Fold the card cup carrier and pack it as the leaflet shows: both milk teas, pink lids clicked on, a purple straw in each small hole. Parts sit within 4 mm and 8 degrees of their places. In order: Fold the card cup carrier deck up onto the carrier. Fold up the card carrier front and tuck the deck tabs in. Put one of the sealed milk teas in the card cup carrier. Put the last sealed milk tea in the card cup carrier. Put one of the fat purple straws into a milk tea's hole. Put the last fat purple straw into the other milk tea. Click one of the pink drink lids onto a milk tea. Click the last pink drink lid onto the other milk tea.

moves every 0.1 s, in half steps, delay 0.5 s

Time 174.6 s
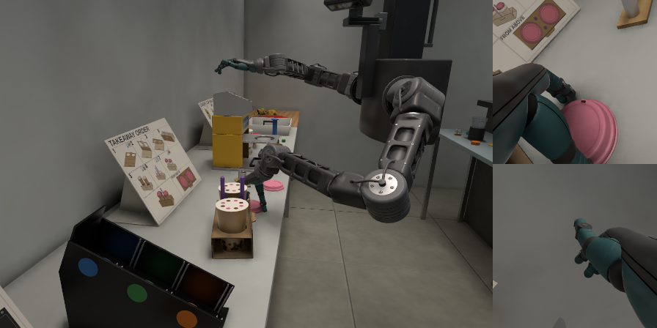C517 R481519610429570503430429502000t554605572i521603625m500588623r486603622e590519679 L505620513499600501583501444096t515512623i523395624m506395625r490460566e582576427

Lt500487501i500513500
Lt500486501i501511500m500514501
Lt501498501i500501501m500503501
Lt501495502i500504502r500500499
Lt501491502i499507502m500504501r500500497
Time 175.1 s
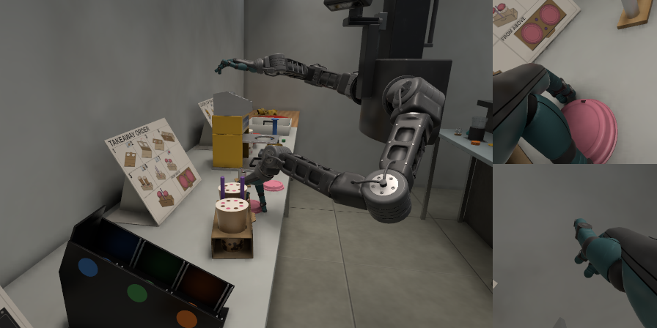C517 R481520610429570503430429502000t554605572i521603625m500588623r486603622e590519679 L505620513498600501583502444096t515512623i523396625m506395625r490460566e583577427

Li499507501
Lr500500497
Lr500500497
hold
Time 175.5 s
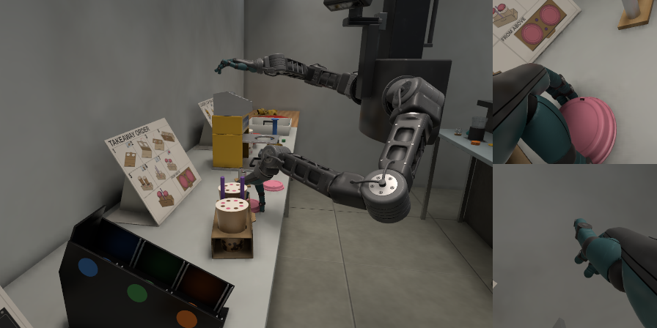C517 R481519611429570503430429502000t554605572i521603625m500588623r486603622e590519679 L505620513498600501583502444089t514505624i524402625m507401625r490460566e583577427

Lr500500497
hold
Lr500499497
hold
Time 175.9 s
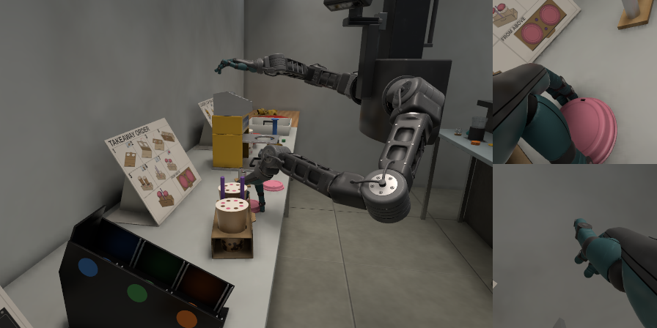C517 R481519610429570503430429502000t554605572i521603625m500588623r486603622e590519679 L505620513498600501583502444089t515505624i524403626m507400625r490460563e583576427

hold
L504506497r500499499
L504490497
L504466497
L503432499
L498404499
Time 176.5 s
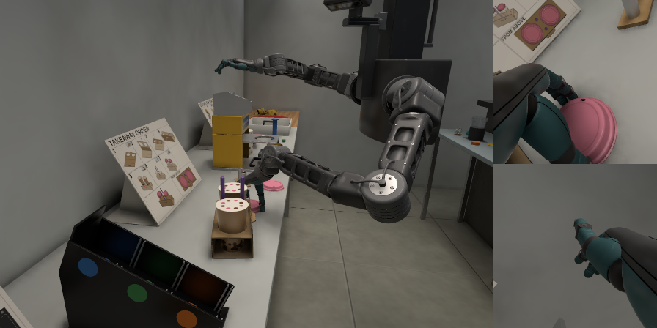C517 R481519610429570503430429502000t554605572i521603625m500588623r486603622e590519679 L505620513498600501583502444089t515505624i524403626m507400625r490459558e583576427

L494384488500496500500
L491372472500492500500
L486378440499484497500
L478392415501478498500
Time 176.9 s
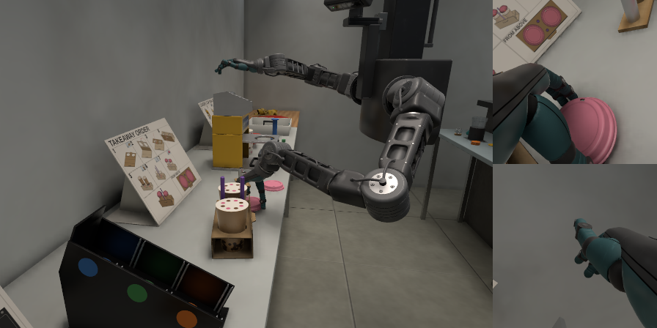C517 R481520611429571503430429502000t554605572i521603625m500588623r486603622e590519679 L506616512500600500583500444088t515505624i524403625m506402625r490458557e582576427

L471408393500472500500e515442454
L471420384500470500500
L467438374500466500500
L465456368500464500500
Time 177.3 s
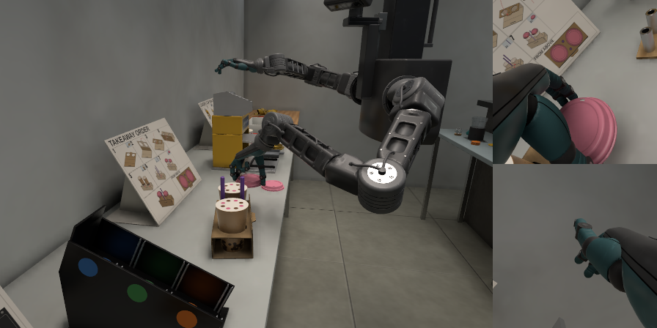C517 R481519611429570503430429502000t554605572i521603625m500588623r486603622e590519679 L505592508499600500585501447088t515505624i524403625m506402625r490458557e578569425

L466472367498464499500
L468480372498466499500
L471486389500470500500
L475490408500476500500
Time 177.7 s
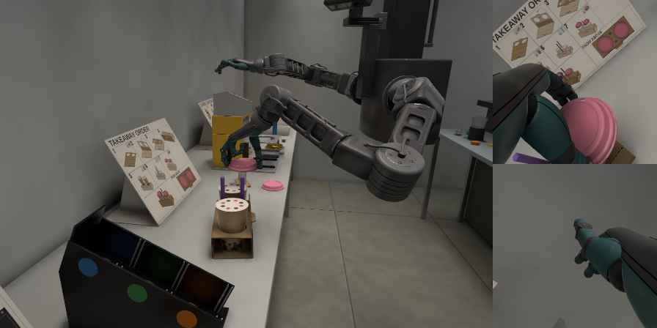C517 R481519610429570503430429502000t554605572i521603625m500588623r486603622e590518679 L499574486500600500594500465088t515505624i524403625m506402625r490458557e580558417

L482494434500482500500
L489494457499488502500
L494496480
hold
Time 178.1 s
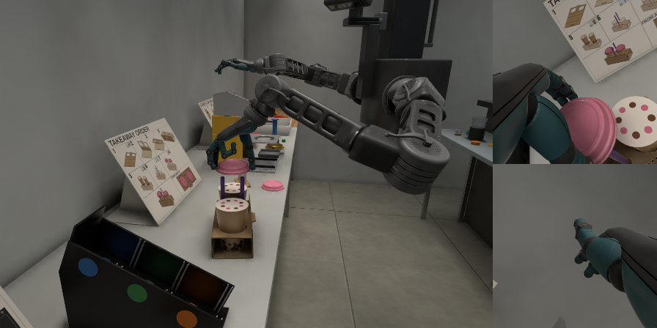C517 R481520610429570503430429502000t554605572i521603625m500588623r486603622e590519679 L492568460500600500599500490088t515505624i524403625m506402625r490458557e587551410

hold
hold
L507516503495498502500
L514534509490498506500
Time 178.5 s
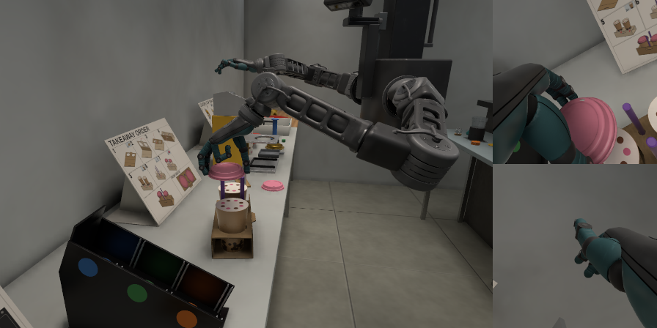C517 R481519610429570503430429502000t554605572i521603625m500588623r486603622e590519679 L488567447500600500600500501088t515505624i524403625m506402625r490458557e589548408

L519552511488500507500
L517562510490500506500
L511564505494500504500
L504560502
L500546500
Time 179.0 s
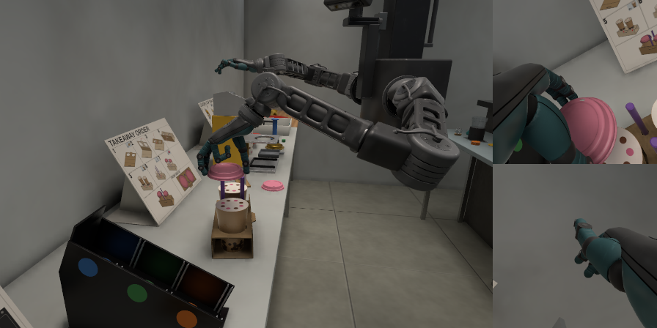C517 R481519610429570503430429503000t554605572i521603625m500588623r486603622e590518679 L488568447499600499600501502088t515505624i524403625m506402625r490458557e590548408

L498532499
L500524500
L500518500
L500512500
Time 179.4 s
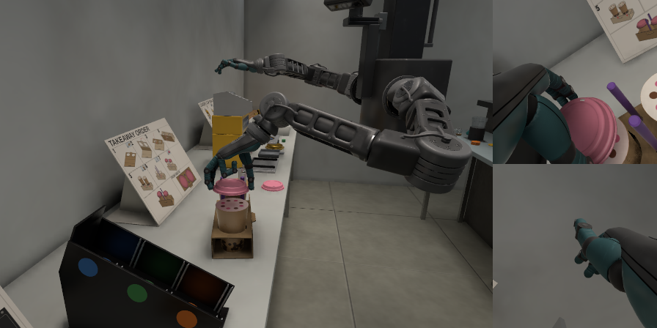C517 R481520610429570503430429502000t554605572i521603625m500588623r486603622e590519679 L492580449495600492600505502088t515505624i524403625m506402625r490458557e595549406

hold
hold
hold
Lt500496501i499504501m500501500
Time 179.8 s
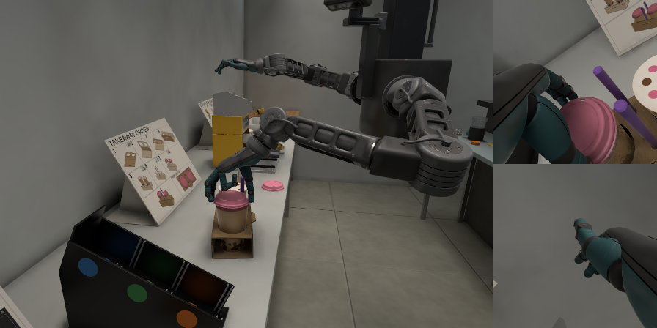C517 R481519610429570503430429502000t554605572i521603625m500588623r486603622e590518679 L492587449495600492600505501088t515505624i524403625m506402625r490458557e596551406

Lt500501500i500500501m500500501
Lt500502500i500498500m500498500
Lt500503500i500496500m500496500
Lt500505498i500492498m500493499r500501502
Lt500505499r500501505
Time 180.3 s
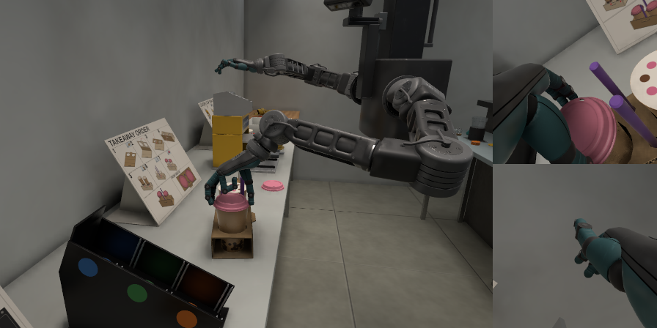C517 R481520610429570503430429502000t554605572i521603625m500588623r486603622e590518679 L492588449495600492600505502088t515505624i524403625m506402625r490458557e597551406

Lt500503499i500497499r500502506
Lr500501506
Lm500499500
Lr500500503
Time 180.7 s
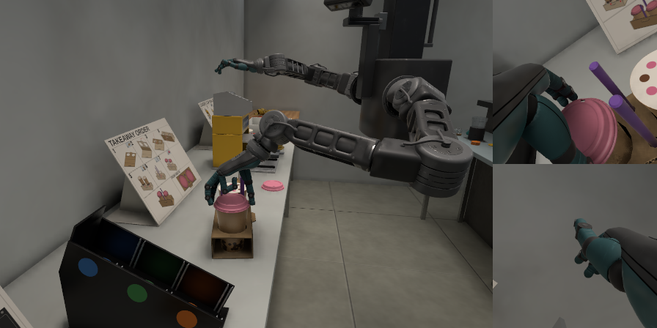C517 R481520610429570503430429502000t554605572i521603625m500588623r486603622e590519679 L492589449495600492600505502093t515508624i524400626m506400626r490458557e597551406

hold
hold
hold
hold
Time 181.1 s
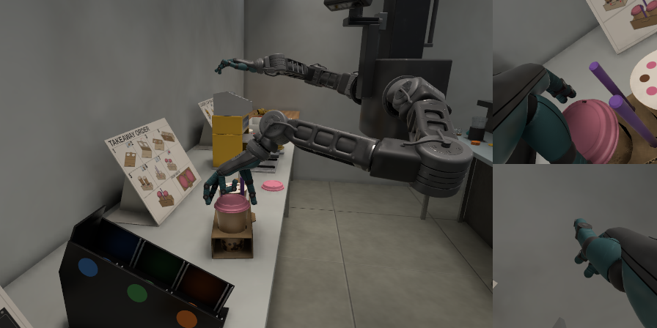C517 R481520610429570503430429502000t554605572i521603625m500588623r486603622e590518679 L492589449495600492600505502096t515512623i524395625m506394625r490460563e597551406

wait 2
L500490500
L500474500
L509464500
L526466501504500497500
L546476502507500494500
L558488503510500494500
L556498502510500494500
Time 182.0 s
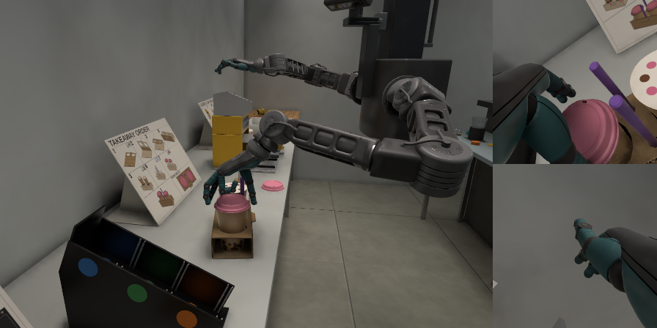C517 R481520610429570503430429502000t554605572i521603625m500588623r486603622e590519679 L492588449495600492600505502096t515512623i524394624m506394625r490460566e596551406

L543500503507500494500
L526500501
L511500501503500499500
hold
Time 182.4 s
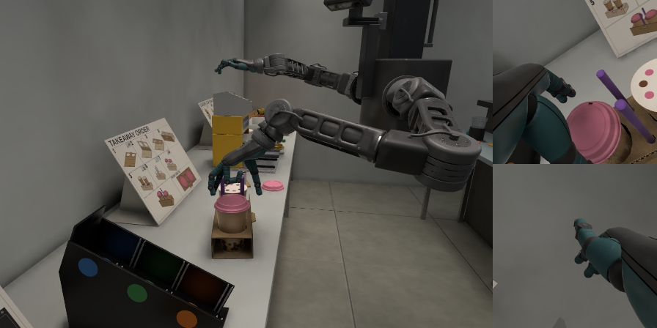C517 R481519611429570503430429502000t554605572i521603625m500588623r486603622e590519679 L497582449496600495600504502096t515512623i524394624m506394625r490460566e599546404

hold
hold
hold
hold
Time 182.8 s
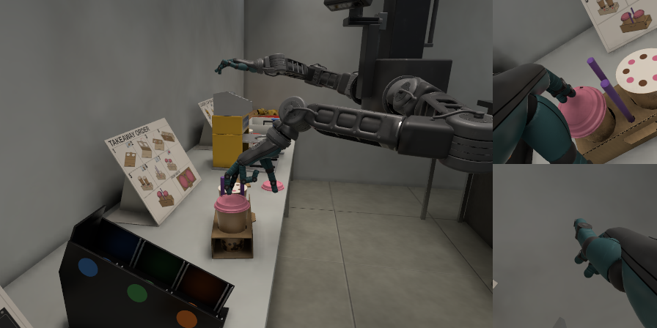C517 R481520610429570503430429502000t554605572i521603625m500588623r486603622e590519679 L506581450500600499600500502096t515512623i524394624m506394625r490460566e607537400

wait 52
L504510502
L507522503
L510526502
L508522502
L506520501
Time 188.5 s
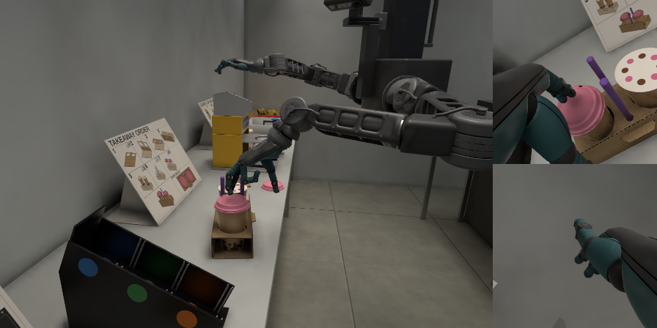C517 R481520610429570503430429502000t554605572i521603625m500588623r486603622e590518679 L506581450500600500600500502096t515512623i524394624m506394625r490460566e607536400

L508524502
L511530501
L513536502
L514540502m500502502
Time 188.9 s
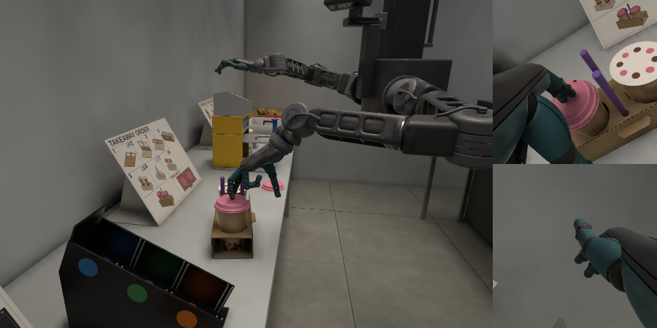C517 R481520611429570503430429502000t554605572i521603625m500588623r486603622e590519679 L508585451500600500600500502096t515512623i524394624m506393625r490460566e608535400

L514542502m499502503
Lm500503504
hold
L513538502m500505505
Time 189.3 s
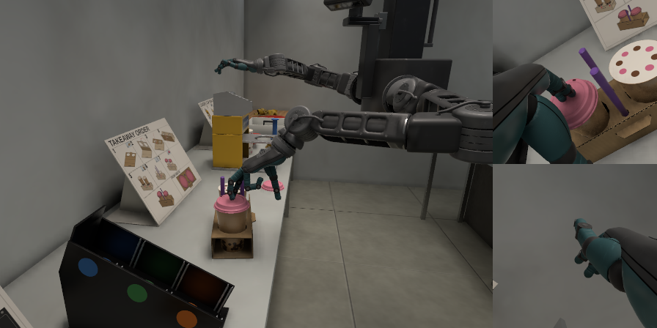C517 R481519610429570503430429503000t554605572i521603625m500588623r486603622e590518679 L508586451496600500600504502096t515512623i524394624m507392623r490460566e610533400

hold
Lm500506505
L513540502m500508505
L513544502i500502501m500509505
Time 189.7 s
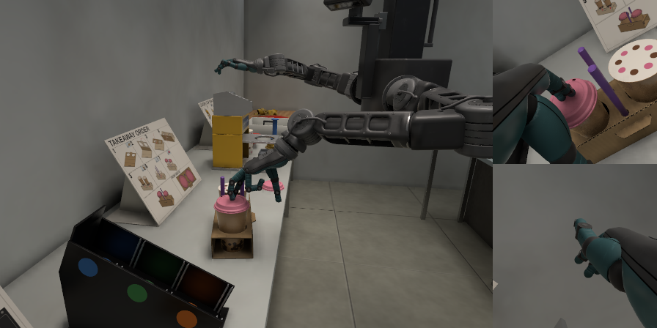C517 R481520610429570503430429503000t554605572i521603625m500588623r486603622e590518679 L508587451493600499600507501096t515512623i524393624m506391623r490460566e611530399

L515548501m500511505
L515550501
Lm501513505
L515550501m501515505
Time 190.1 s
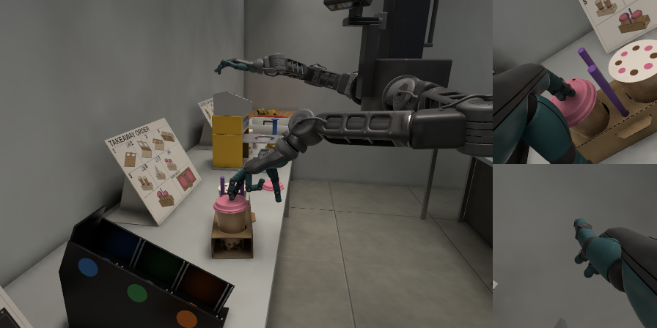C517 R481520610429570503430429503000t554605572i521603625m500588623r486603622e590519679 L508587451492600499600508501096t515512623i524393624m506389624r490460566e611530399

Lm501516505
Lm501517505
Li500503501m501517506
Lm501518506
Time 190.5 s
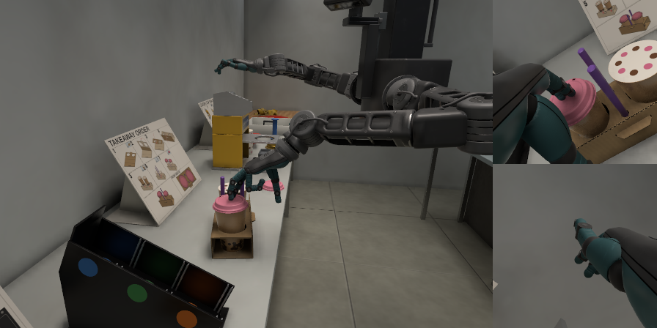C517 R481520610429570503430429503000t554605572i521603625m500588623r486603622e590518679 L508587451490599499599510501096t515512623i524393624m506388624r490460566e612529399

hold
Li501500500m501516505
L515544501i501499500
L511530501
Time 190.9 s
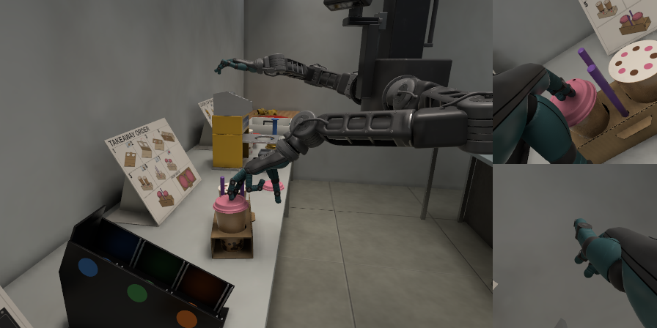C517 R481520610429570503430429503000t554605572i521603625m500588623r486603622e590519679 L508587451489599499599511501096t515512623i524394624m506390624r490460566e612529399

L504516500i500498499m501516504
L500504500
L500490500i499498499
L500476500
L500456500m500507500
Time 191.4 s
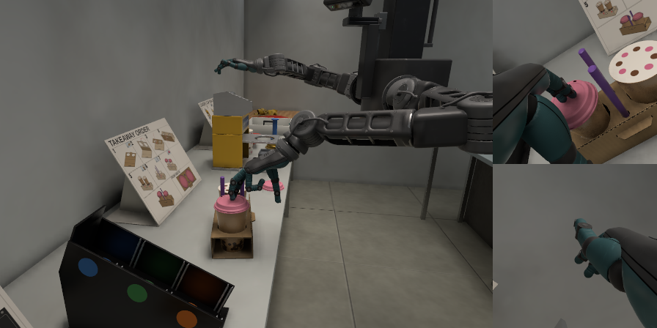C517 R481519610429570503430429503000t554605572i521603625m500588623r486603622e590519679 L508587451490599499599510501096t515512623i524396625m506393625r490460566e612529399

L497432501m499492498
L501428521501504498500m499487497
L510444562501508498500m499488497e458538513
L520470602499512497500e439562522
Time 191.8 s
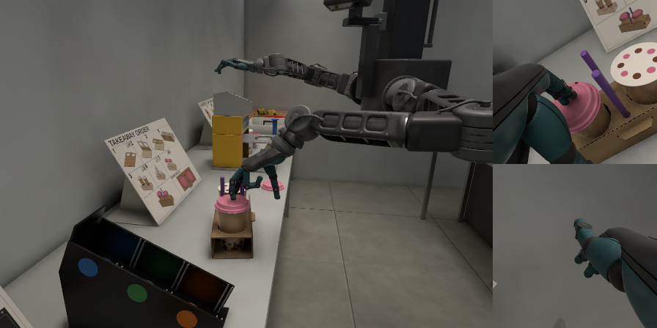C517 R481519611429570503430429503000t554605572i521603625m500588623r486603622e590519679 L507585451496600500600504502096t515512623i524398626m507400628r490460566e610533400

L523490626499514497500
L524506633500514500500
L524522633500514500500
L524536631500514500500
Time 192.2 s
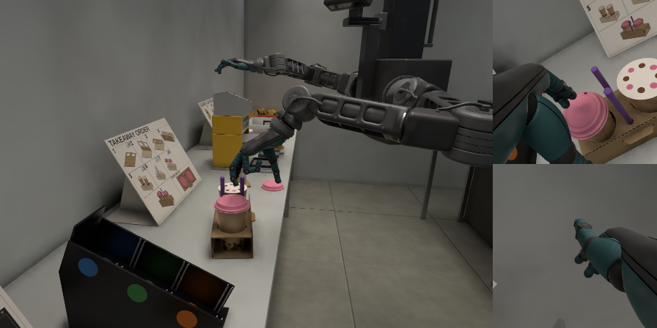C517 R481519610429570503430429503000t554605572i521603625m500588623r486603622e590518679 L507573452499600500600501501096t515512623i523398626m506400627r490460566e607535400

L523546628500514500500
L522550627500514500500
L523552626501514498500
L523554626501514498500
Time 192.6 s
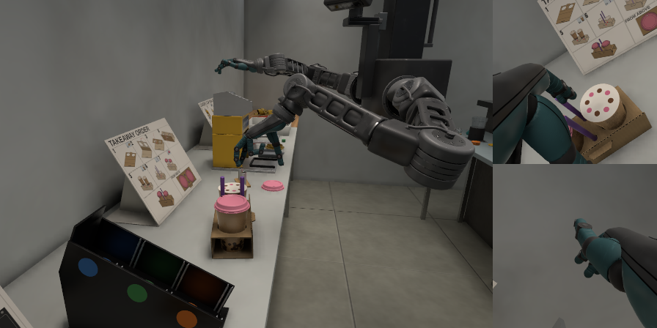C517 R481519611429570503430429503000t554605572i521603625m500588623r486603622e590518679 L512570475500600500600500492096t515512623i523398626m506394625r490460566e593549406

L523554626500514500500
L523552626500514500500e455540587
L523552626500514500500
L522552623500514500500
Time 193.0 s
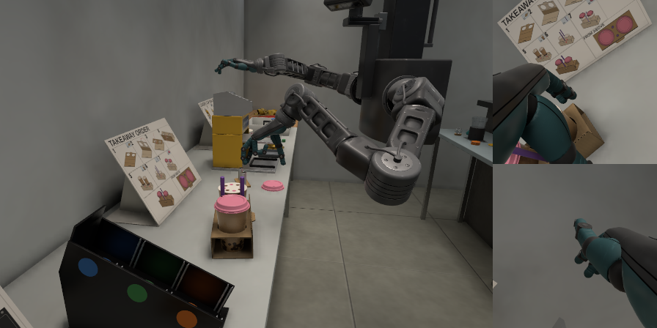C517 R481519610429570503430429503000t554605572i521603625m500588623r486603622e590518679 L516578501500600500598500482096t515512623i523398626m506394625r490460566e578562420

L523550619502514501500
L521546610502512501500
L519538591500510500500
L513528570500508500500
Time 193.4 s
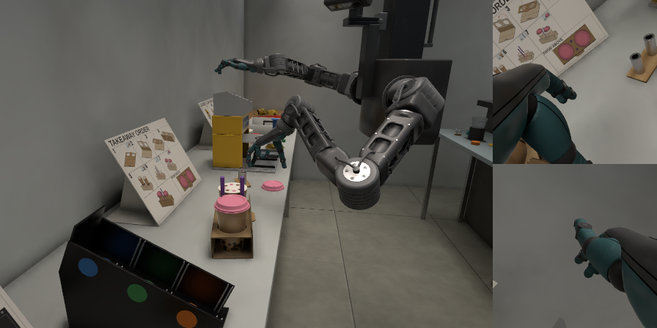C517 R481520610429571503430429502000t554605572i521603625m500588623r486603622e590519679 L521588527500600500596500473096t515512623i523398626m506394625r490460566e567573438

L508520548502506501500e493504534
L504514529502504501500
L501506512
hold
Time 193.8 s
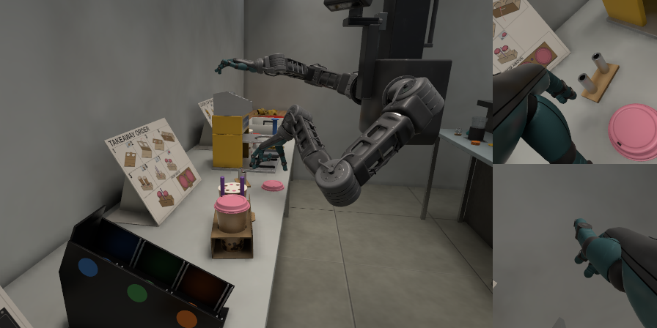C517 R481519611429570503430429502000t554605572i521603625m500588623r486603622e590519679 L526598552500600500593500464096t515512623i523398626m506394625r490460566e562579456

hold
L501500498
hold
hold
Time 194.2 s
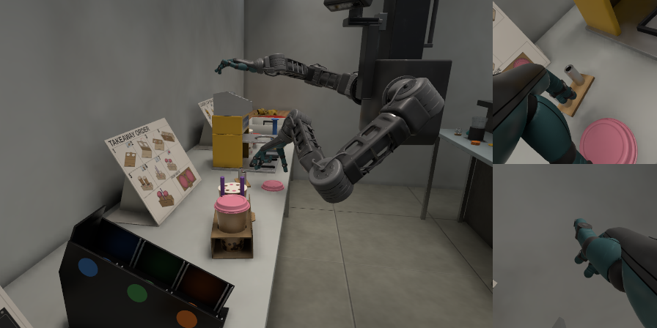C517 R481520611429570503430429502000t554605572i521603625m500588623r486603622e590519679 L528603563500600500592500460096t515512623i523398626m506394625r490460566e560580465

L503520499
L507540499
L510558498
L510562498
L506558496
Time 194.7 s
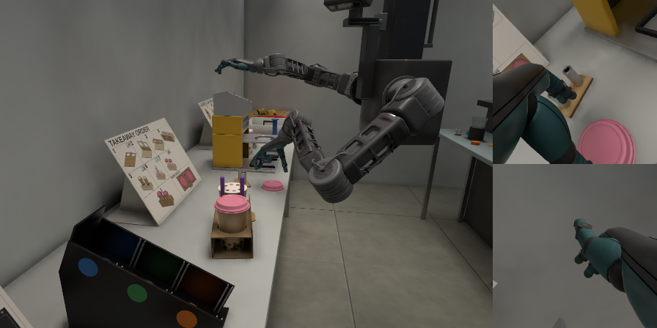C517 R481519610429570503430429502000t554605572i521603625m500588623r486603622e590519679 L528603563500600500591500459096t515512623i523398626m506394625r490460566e560581465

L502548496
L500536500
L500524500
L500514500
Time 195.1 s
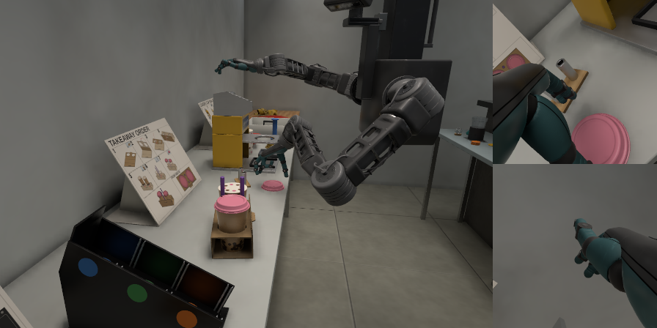C517 R481520610429570503430429502000t554605572i521603625m500588623r486603622e590519679 L529609563500600500591500459096t515512623i523398626m506394625r490460566e563583464

hold
Lm501498500
Lm501497501
hold
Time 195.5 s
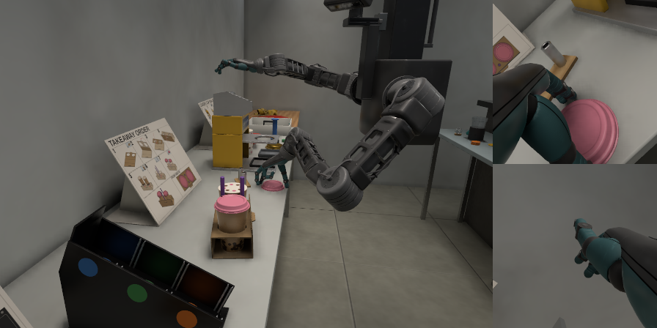C517 R481519610429570503430429502000t554605572i521603625m500588623r486603622e590519679 L530619563500600500591500459096t515512623i523398626m506394625r490460566e566586462

Lt500496501i501500500m501503501
Lt500483502i501510500m501512501
hold
Lt500486501i500508499m500513501
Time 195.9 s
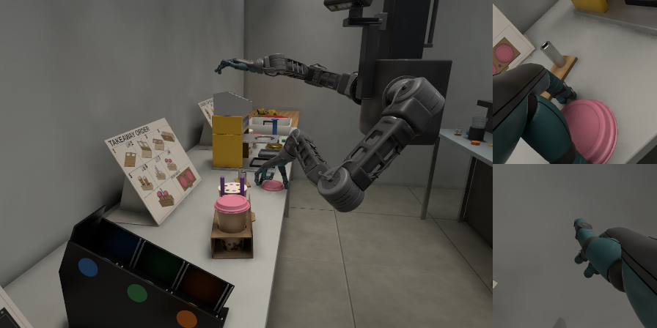C517 R481520610429570503430429502000t554605572i521603625m500588623r486603622e590519679 L529620563498600501591502460096t515512623i523398626m506395625r490460566e567586462

Lt501500501i499495500m500513501
Lt501496501i499503501m500502501
Lt501492501i499507501m500504501r500500498
Lt501488501m500504501r500500497
Li500505500m500505501
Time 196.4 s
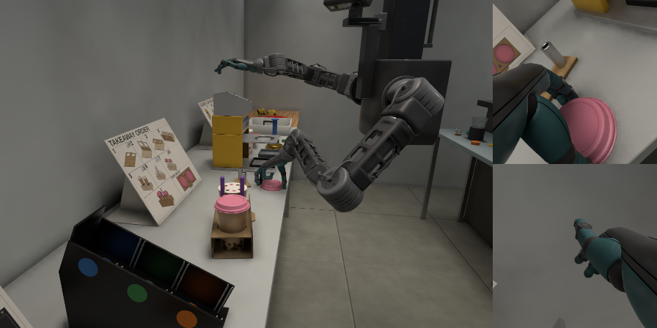C517 R481519611429570503430429502000t554605572i521603625m500588623r486603622e590519679 L529620563498600501591502460089t514505624i525403625m506399625r490460566e567586462

Lr500500497
Li500506501r500500497
hold
Lr500500497
